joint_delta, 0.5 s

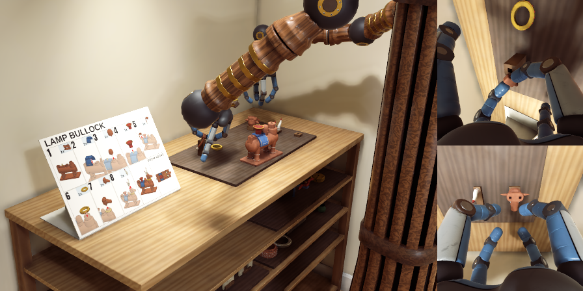R joints 39 66 -84 65 65 -85 60, 817 -322 1010, 0 0 -100, 83 -56 0, 54, tips 0 -37 179, 36 0 179, 0 36 179, -36 0 179. L joints 34 47 -92 95 20 -84 116, 733 72 949, 45 11 -88, -50 -79 -36, 11, tips 0 16 161, 116 0 177, 0 -15 161, -124 0 174. Torso joints 548. Base. Camera -652 1270 1654, 68 -63 -37, -67 -74 2

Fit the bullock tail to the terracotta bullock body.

R500500500501500500500500t500500500i500500500m500500500r500500500 L465557534435682494301489t500497498i500500500m500505497r495500497 B500500500
